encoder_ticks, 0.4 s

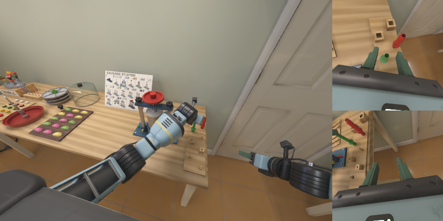R joints 115 66 -123 118 24 -30 91, 525 -283 873, 67 28 -69, 14 -96 -26, 44. L joints 72 -7 -36 62 14 -65 14, 692 -38 885, 61 -27 -74, -41 -91 0, 44. Torso joints 442. Base. Head 14 40. Camera 176 20 1364, 74 18 -64, 24 -97 0
3351,2801,644,3393,2319,1702,3086,44,2862,1963,1637,2753,2202,1308,2204,44,442,0,0,2048,2206,2503

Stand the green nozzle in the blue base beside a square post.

3351,2801,644,3393,2319,1702,3086,44,2841,1959,1631,2705,2192,1373,2199,44,442,0,0,2048,2206,2503
